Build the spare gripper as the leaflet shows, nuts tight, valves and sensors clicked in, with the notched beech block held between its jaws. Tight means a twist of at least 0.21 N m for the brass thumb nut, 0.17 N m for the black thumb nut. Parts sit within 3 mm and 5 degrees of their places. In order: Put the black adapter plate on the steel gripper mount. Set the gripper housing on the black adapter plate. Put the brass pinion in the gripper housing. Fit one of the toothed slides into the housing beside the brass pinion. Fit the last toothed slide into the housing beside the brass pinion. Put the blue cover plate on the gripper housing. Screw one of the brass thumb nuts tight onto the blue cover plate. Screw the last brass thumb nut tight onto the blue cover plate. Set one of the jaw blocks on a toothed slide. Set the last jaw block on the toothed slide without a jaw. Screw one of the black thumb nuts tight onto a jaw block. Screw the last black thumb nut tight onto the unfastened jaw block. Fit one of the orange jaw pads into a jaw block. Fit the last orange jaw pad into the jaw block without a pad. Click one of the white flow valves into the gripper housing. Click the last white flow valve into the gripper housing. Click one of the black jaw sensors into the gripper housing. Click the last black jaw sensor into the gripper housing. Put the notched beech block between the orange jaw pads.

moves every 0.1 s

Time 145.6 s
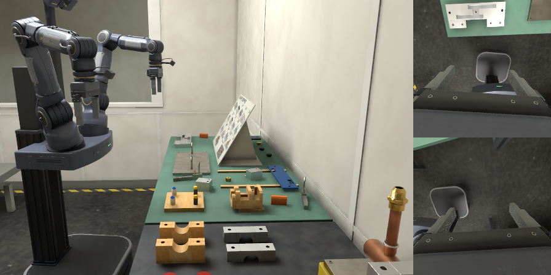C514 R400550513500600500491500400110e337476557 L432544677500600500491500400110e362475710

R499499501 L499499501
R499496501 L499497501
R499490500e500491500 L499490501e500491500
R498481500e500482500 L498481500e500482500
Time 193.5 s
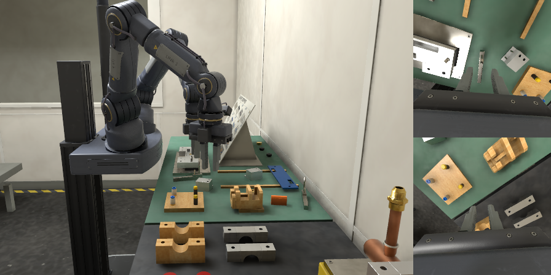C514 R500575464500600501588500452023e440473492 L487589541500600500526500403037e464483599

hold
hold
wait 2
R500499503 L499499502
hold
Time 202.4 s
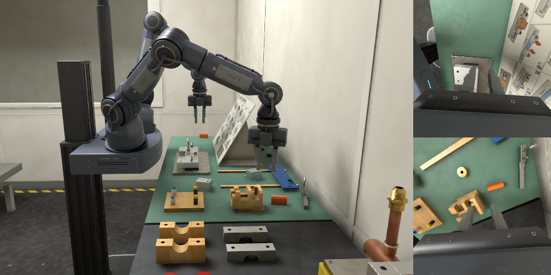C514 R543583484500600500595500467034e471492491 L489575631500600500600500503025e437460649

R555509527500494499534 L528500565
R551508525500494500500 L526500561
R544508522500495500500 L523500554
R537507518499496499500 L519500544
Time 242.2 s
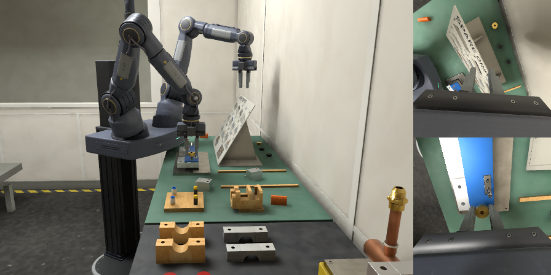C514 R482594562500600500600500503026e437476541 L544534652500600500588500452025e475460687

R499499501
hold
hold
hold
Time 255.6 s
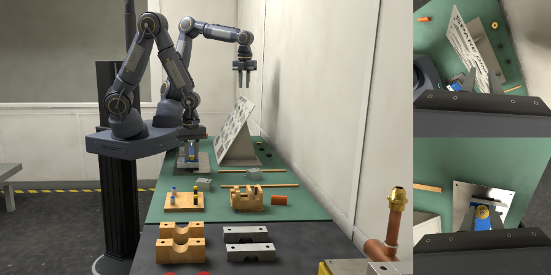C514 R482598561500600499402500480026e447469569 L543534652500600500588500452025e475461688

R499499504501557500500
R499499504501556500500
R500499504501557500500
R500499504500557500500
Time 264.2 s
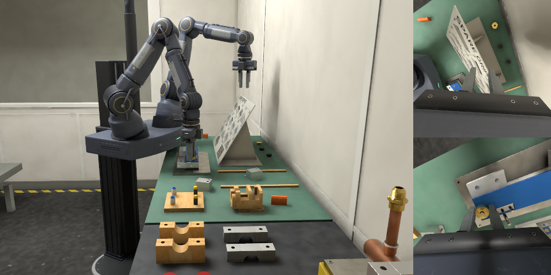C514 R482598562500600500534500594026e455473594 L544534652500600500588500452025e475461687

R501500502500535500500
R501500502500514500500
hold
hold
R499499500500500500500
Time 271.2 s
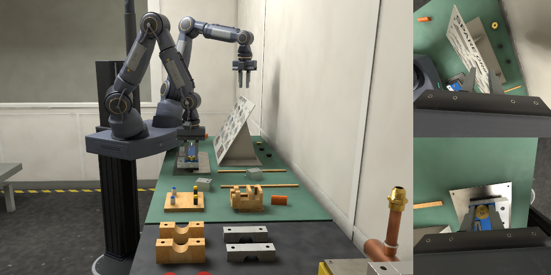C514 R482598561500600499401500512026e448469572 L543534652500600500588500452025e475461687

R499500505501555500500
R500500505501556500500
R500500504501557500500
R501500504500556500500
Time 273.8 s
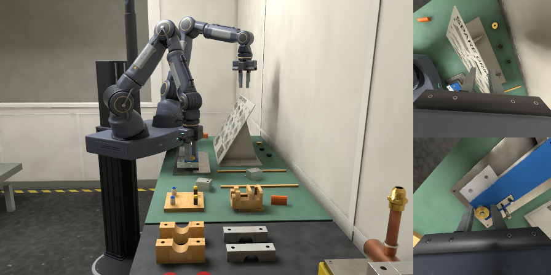C514 R482598562499600501554500584033e457475598 L544534652500600500588500452025e475461687

hold
R499500500500494500500
R500500500500474499500
R501500501500455499500
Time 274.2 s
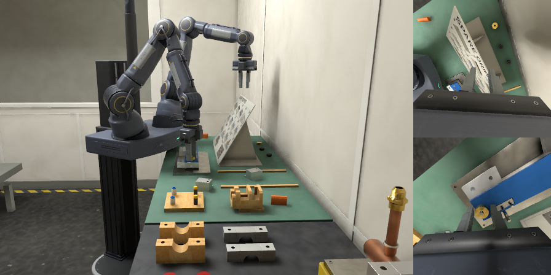C514 R482598562500600500532500595033e456474596 L544535652500600500588500452025e475461687

R500500501500445500500
R499500500500444500500
R499499500500444500500
R499499500500443500500
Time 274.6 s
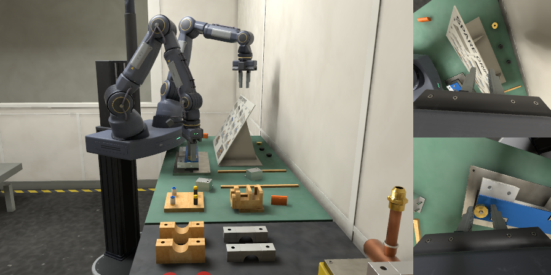C514 R482598562499600500455500589033e453471587 L544535652500600500588500452025e475461687

R499499500500444500500
R499500500501443500500
R499500500501444500500
R499499499501445500500
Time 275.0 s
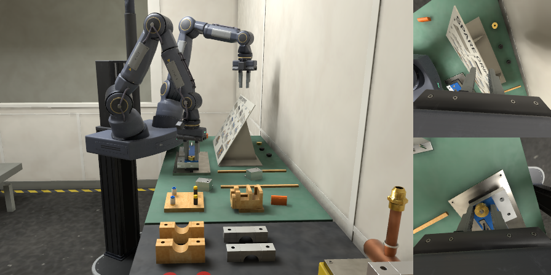C514 R482599562499600500404499529033e451470577 L544535652500600500588500452025e475461687

R499499500500445500500
R499499500500443499500
R499500500500443500500
R499500500500444500500
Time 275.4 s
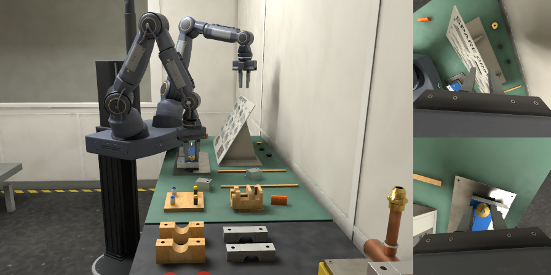C514 R482599562500600500413500451033e448470568 L544534652500600500588500452025e475461687

R499499500500444500500
R498499500501444500500
R499499500501443500500
R499500500500444500500
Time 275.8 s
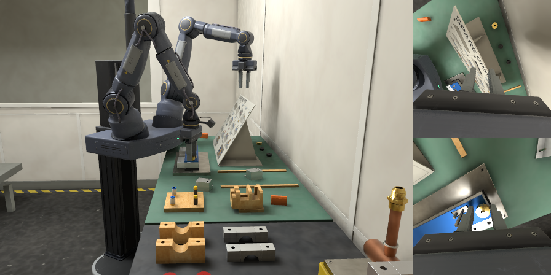C514 R482598562500600500474500403033e445471560 L544534652500600500588500452025e475461687

R499500500500443500500
R499500501500443500500
R500499500500444500500
R499499500500443500500
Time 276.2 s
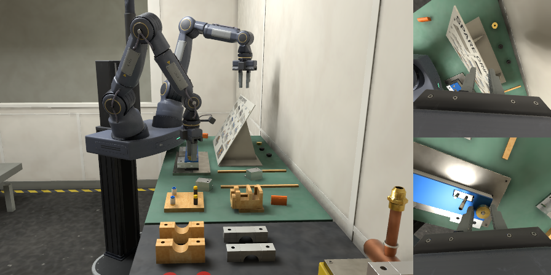C514 R482598562499600500552500415033e443473552 L544534652500600500588500452025e475461687

R499499500501444500500
R498500500501443500500
R499500500500443499500
R499500501500449499500
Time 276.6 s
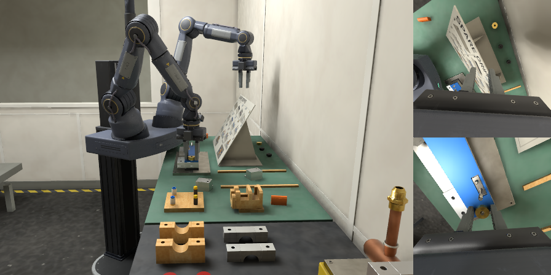C514 R482598562500600500598500478033e441476545 L544534652500600500588500452025e475461687

R499499501500467500500
hold
hold
R499500500500500500467
hold
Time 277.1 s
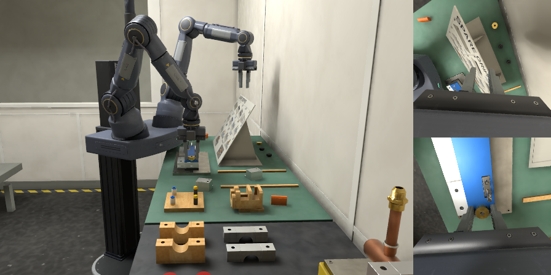C514 R482598562499600500600501497033e440477542 L544534652500600500588500452025e475461687

hold
hold
hold
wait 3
R499499500500522499500
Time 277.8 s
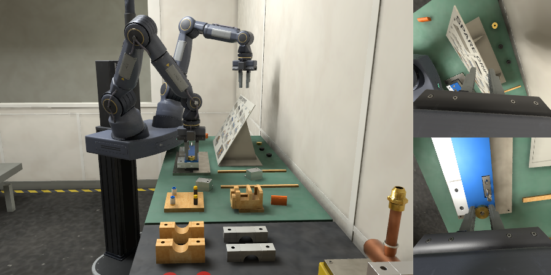C514 R482598562499600500600501497026e440477542 L544534652500600500588500452025e475461687

R499500500500544499500
R499500500500554500500
R499500501500556500500
R499500501500555500500
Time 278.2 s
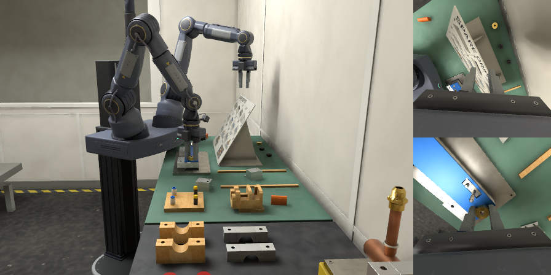C514 R482598562500600500582500442026e442474548 L544534652500600500588500452025e475461687

R498499501500555500500
R498499501500555500500
R498500501500554501500
R498500502500554501500
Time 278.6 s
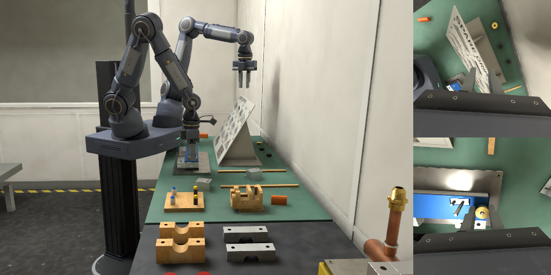C514 R483599562500600500517500401026e444472555 L544535652500600500588500452025e475461687

R498500502500555501500
R498500502500556501500
R498500503500554501500
R498500503500554501500
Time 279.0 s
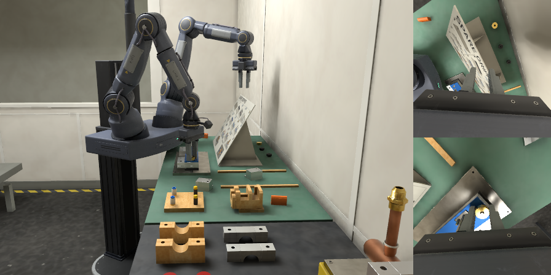C514 R482599562500600500443500418026e446470563 L544534652500600500588500452025e475461687

R498499503500554501500
R498499503500554501500
R498499504500556500500e506500518
R499500504500555500500e507500518
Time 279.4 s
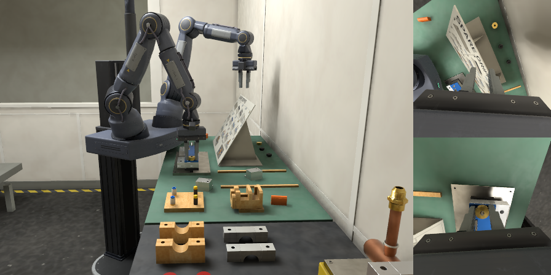C514 R482599561500600500400500492026e449469571 L544534652500600500588500452025e475461687

R499500504500554500500e507501520
R500500504501555500500e508502522
R500500504501555500500e508503523
R500500504501555500500e508503523
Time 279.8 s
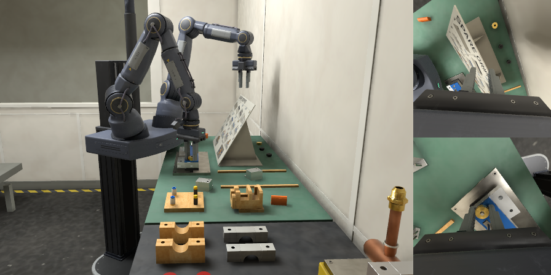C514 R482599562500600500424500565026e451470580 L543534652500600500588500452025e475461687

R500500504500554500500e508504522
R501500503500555500500e508505524
R501499503500551500500
R501499503500534500500
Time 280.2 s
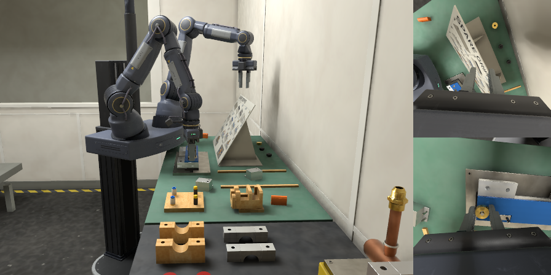C514 R482599562499600500488500599026e454472589 L543535652500600500588500452025e475461687

hold
hold
hold
R499499500500500500500
hold
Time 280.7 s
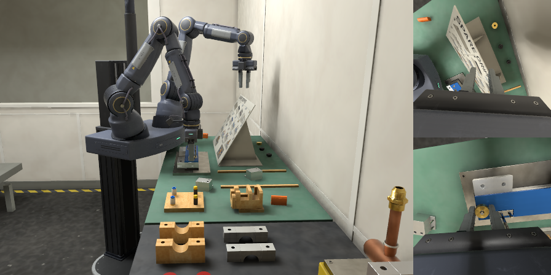C514 R482599562499600499500501600027e455472591 L544534652500600500588500452025e475461688

hold
hold
R499499500500500500515
R499499500500500500507
hold
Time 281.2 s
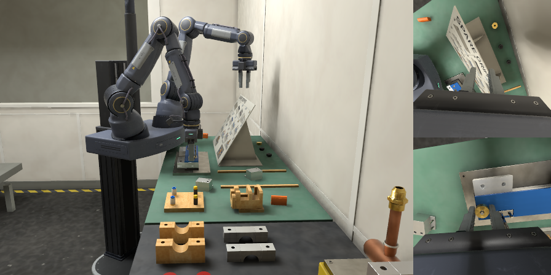C514 R482599562499600499500501600035e455472591 L544534652500600500588500452025e475461687

hold
hold
hold
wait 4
R499500500501500499500
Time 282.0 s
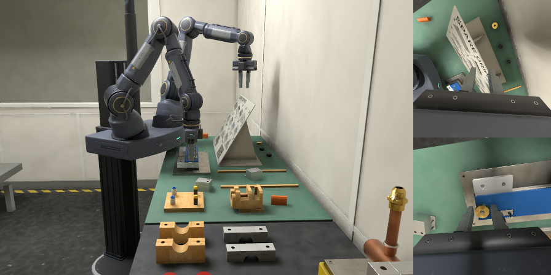C514 R482599562499600499500501600034e455472591 L544535652500600500588500452025e475461687

hold
R498500500
hold
hold
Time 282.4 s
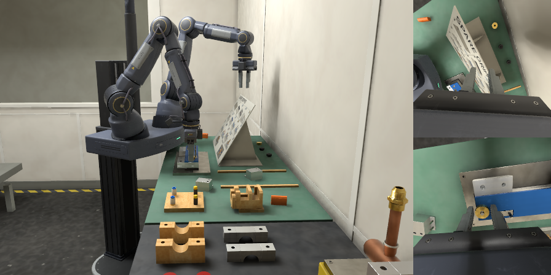C514 R482599562500600500500500600034e455472590 L544535652500600500588500452025e475461687

R500489498500499500500 L508500507
R500478492500495500500 L519502515
R501473473500484500500 L532503525500499500500
R501476454500473500500 L540506530
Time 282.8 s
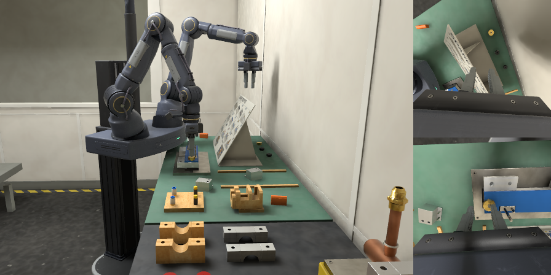C514 R482592558500600500491500600034e450469588 L551535658500600500588500452025e479461684

R502477440500467500500 L543518532
R502477437500465500500 L538532528
R501477439500466500500 L523547518500499499500
R501477441499467500500 L510558509500499499529
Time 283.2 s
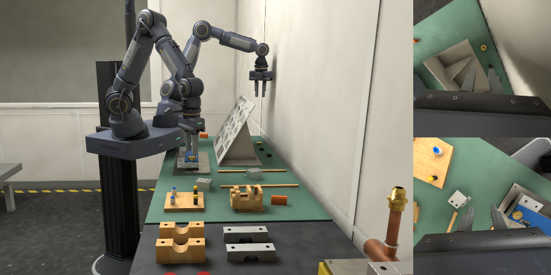C514 R484583533500600501446499584034e445467571 L566548669499600500588501453025e492466678

R501480449499471500500 L500564502
R501483456500475500500 L498565500
R500487468500482500500 L498563500
R500491478500487499500 L499560500
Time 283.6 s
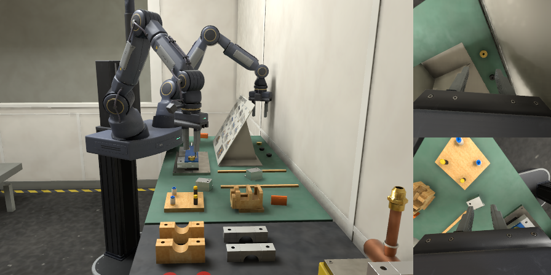C514 R484575513500600500419500558034e442469560 L567577669499600500588501453054e502472673

R500495490 L499553500
R499498497500498500500 L499541500
L498531500
L499520501
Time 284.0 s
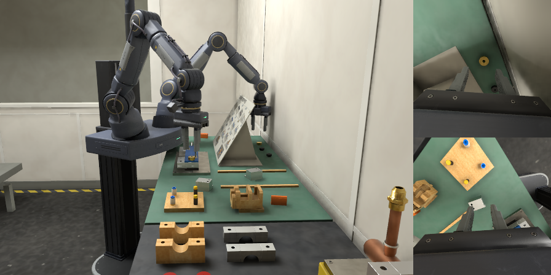C514 R484574512500600500416500555034e442469558 L567594669500600500588501453054e511479670

L499510500
hold
hold
hold
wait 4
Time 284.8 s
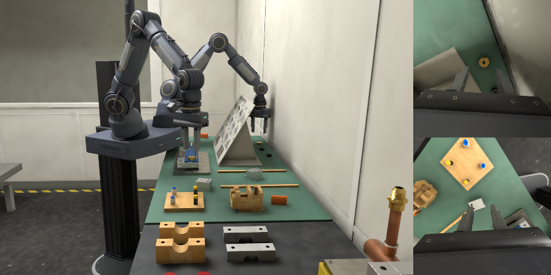C514 R484575512500600500417500555034e442469558 L567595669500600500588500453054e512480670

L499510501
L499521501
L498530501
L498530501
